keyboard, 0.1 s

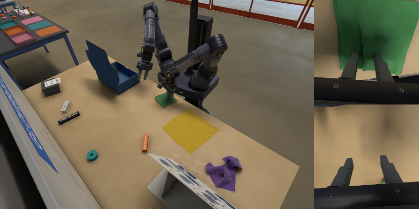R -157 754 1042, -30 91 -30, 65 42 63, 49. L 39 860 945, 0 100 1, -52 -1 86, 28. Base. Camera 1675, -4 70 71, 100 6 0

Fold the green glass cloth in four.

L> r1 s1 z3
